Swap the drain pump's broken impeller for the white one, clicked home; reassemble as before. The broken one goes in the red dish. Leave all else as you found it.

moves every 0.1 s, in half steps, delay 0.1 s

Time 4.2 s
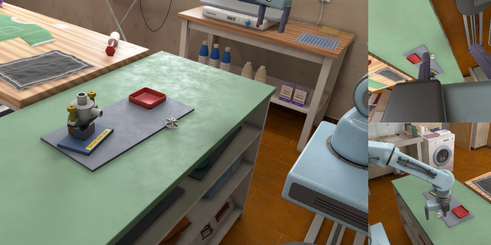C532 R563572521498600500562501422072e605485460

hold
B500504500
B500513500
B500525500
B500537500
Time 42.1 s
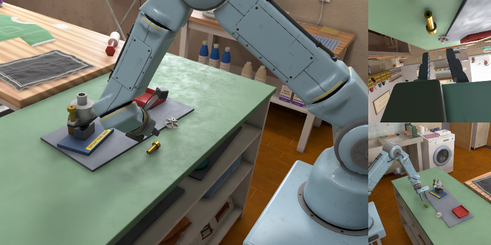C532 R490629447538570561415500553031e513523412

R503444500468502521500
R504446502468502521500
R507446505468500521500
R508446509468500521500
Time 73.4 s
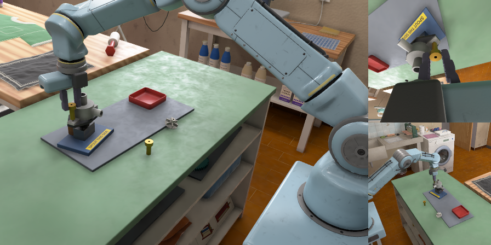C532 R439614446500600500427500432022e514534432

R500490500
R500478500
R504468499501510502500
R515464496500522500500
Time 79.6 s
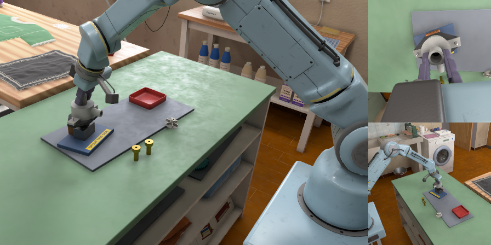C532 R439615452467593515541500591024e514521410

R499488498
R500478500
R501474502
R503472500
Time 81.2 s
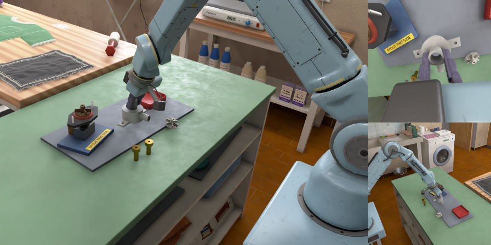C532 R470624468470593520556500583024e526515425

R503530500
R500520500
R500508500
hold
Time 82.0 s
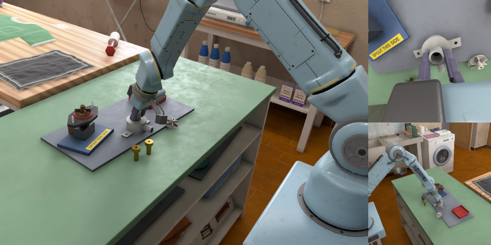C532 R472635470470593521559500581026e524520429

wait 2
R499498498
R497486497
R496464495500498500500
R481444490500494500500
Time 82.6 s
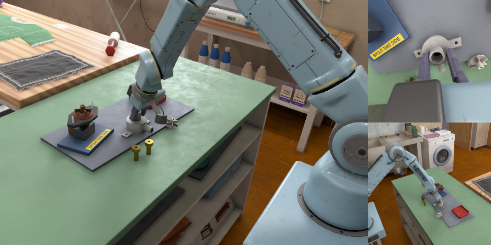C532 R472634470470593521559500581030e524519428

R455432480500488500500
R432434468500486500500
R416446460500486500500e473500445
R408462457500486500500e462514451
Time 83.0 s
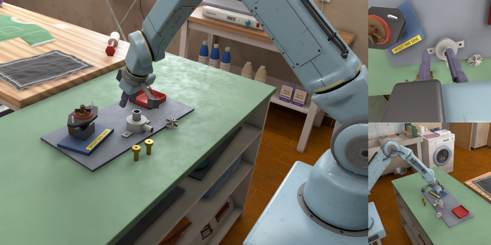C532 R464620465469593519553500585030e524514420

R405476453500486500500
R417486459500486500500
R438498471500490500500
R463504483
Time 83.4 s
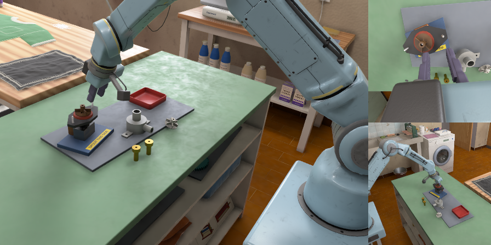C532 R444614455467593516543500590030e516518411

R485502491500498500500
hold
R501500502
hold
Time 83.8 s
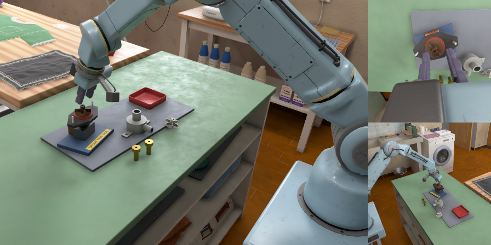C532 R440615453467593515541500591030e514521410

hold
R500510500498500501487
R498522501
R500526503500500500500
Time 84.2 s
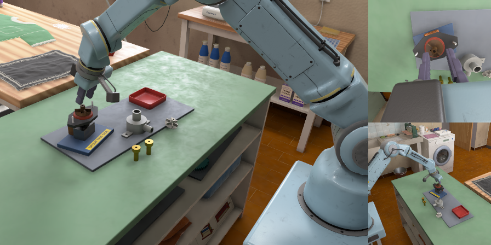C532 R440615453467593515541501591029e514521410

R503522503
R503512503
hold
hold
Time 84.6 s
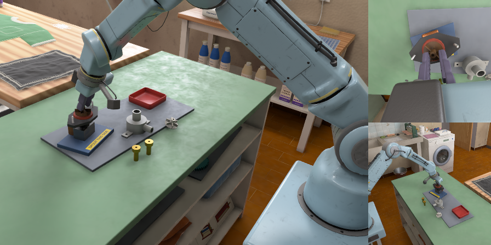C532 R440620453467593515541501591017e513523412

R500500500500500500483
hold
hold
hold
hold
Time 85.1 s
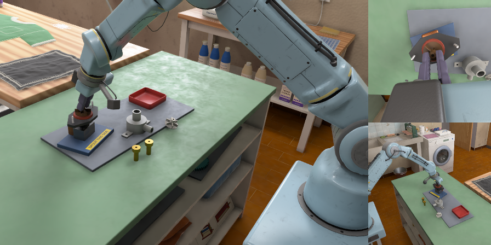C532 R440620454467593515541501591012e513523412

hold
hold
R499494498
R499488498
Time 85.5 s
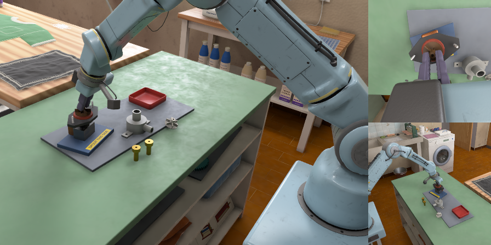C532 R440620454467593515541501591011e513523412

R499480498
R499474498
R499474498
R500488500
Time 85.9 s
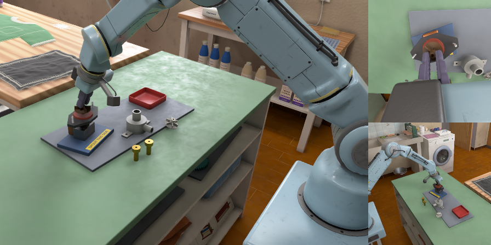C532 R440617453466593515541501591011e514522411

R501492502
hold
hold
hold
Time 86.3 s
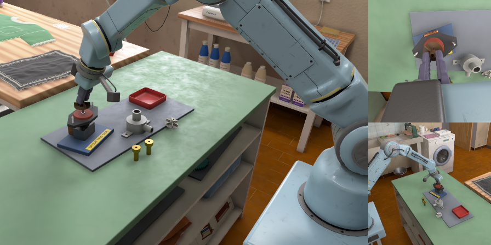C532 R440615453467593514541501591011e514521411

R511490517500504500500
R523482538500508500500
R539486564500512500500
R550498583500514500500
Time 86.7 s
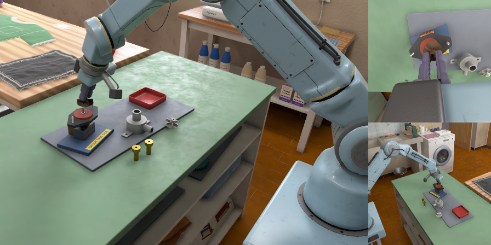C532 R441614456467593515543501590011e516520412

R556510594500516500500
R557516595500516500500
R557522595500518500500
R559524594500518500500
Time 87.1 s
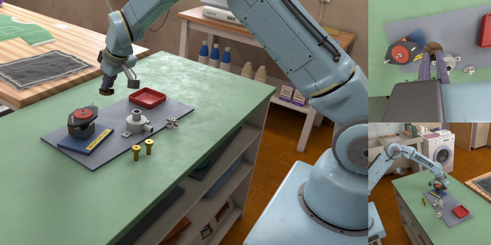C532 R453614477469593519554501584011e520520423

R557526593500516500500
R555532589500516500500
R555540589500518500500
R552546586502518499500e505542550
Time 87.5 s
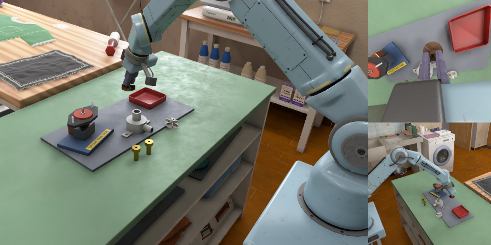C532 R465620497472593523564501577011e523525435

R547556580502516499500e502550550
R540562568501514502500e502552547
R529560548501512502500e499548537
R515550524500510500500e496536521
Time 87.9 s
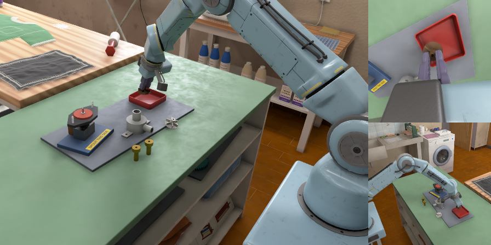C532 R475632515475593526573501568011e524535447

R504534507
R501520502
R502508499
hold
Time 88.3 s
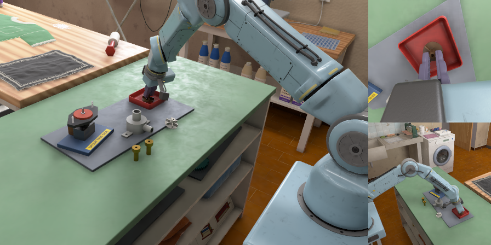C532 R477640518476593527576501565011e523541450

hold
R499502498
R499502498500500500510
R500502500500500500506
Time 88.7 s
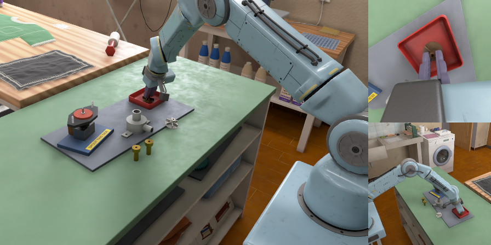C532 R477640518476593527576501565011e523541450

hold
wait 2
R497498500
R496494498
R499480496
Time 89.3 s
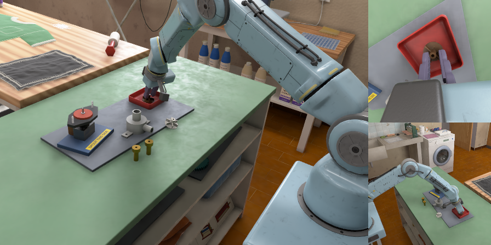C532 R477641518476593527576501565018e523541450

R505468491500498500500
R518466472499492498500
R534474449497486497500
R544484431497484497500
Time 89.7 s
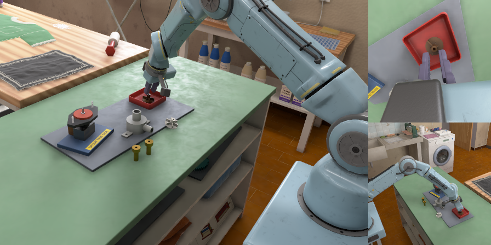C532 R478636516475593527575501566018e525535448

R549494421497482497500
R553502416497482497500
R554506417496482498500
R551510420496482498500
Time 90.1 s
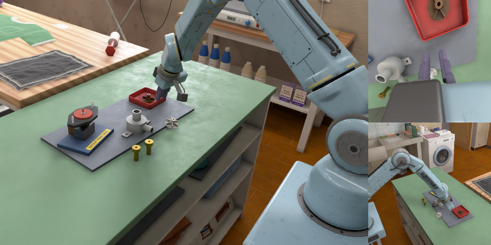C532 R489633498474594522565500576018e534522445

R547514428497484497500
R537514444499486498500
R525512461499490498500
R512508483
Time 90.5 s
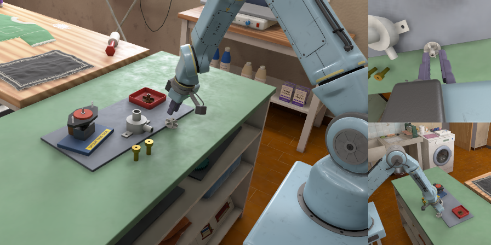C532 R500636483473595517555500583018e543516446

hold
hold
hold
R497512503
